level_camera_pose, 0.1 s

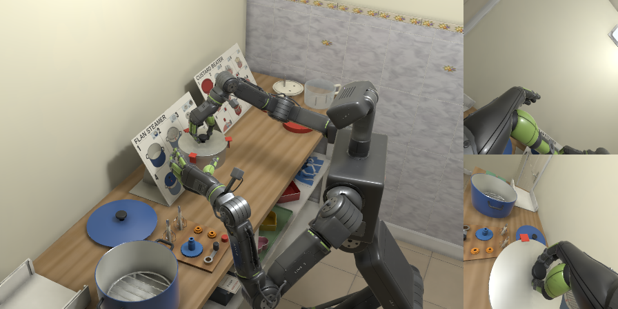R -95 1102 1648, 1 100 0, -91 1 -41, 16, tips 15 28 124, 24 63 125, 6 56 125, -10 43 56, -22 42 51. L -92 901 1254, -7 0 100, 97 24 6, 96, tips 15 12 123, 21 -106 124, 4 -106 125, -13 -107 122, -28 -104 102. Base. Camera 1400, 1 58 81, 100 -1 0
R476776662501600500409501459016t500500500i500500500m500500500r500500500l500500500 L477725564493500600597524506096t500500500i500500500m500500500r500500500l500500500 B500500500

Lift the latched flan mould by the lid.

R477775662501600500409501459002t501520494i498489496m500492497l501499500 L477725563493500600597524506096 B501504504
